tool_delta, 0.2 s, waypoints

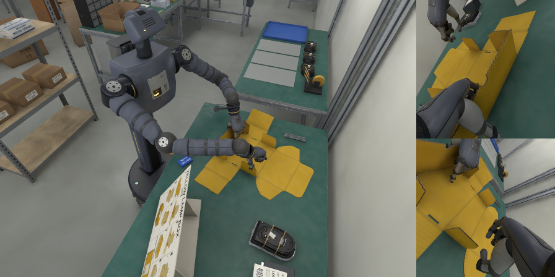R 251 905 693, 28 94 -20, 58 0 81, 14, tips 17 26 106, 17 68 108, 7 43 74, -10 40 66, -21 39 60. L 162 973 960, -7 98 17, -41 -18 89, 66, tips 15 8 124, 15 -103 125, 6 -43 74, -10 -40 66, -21 -39 59. Base. Camera 1797, 2 72 69, 100 -2 0

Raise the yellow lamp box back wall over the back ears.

R507496529500501500495t500502499i500498499m500500500r500501500l500500499 L498497514493501500504t500500500i502488495m500500500r500500499l500500500 B500500500
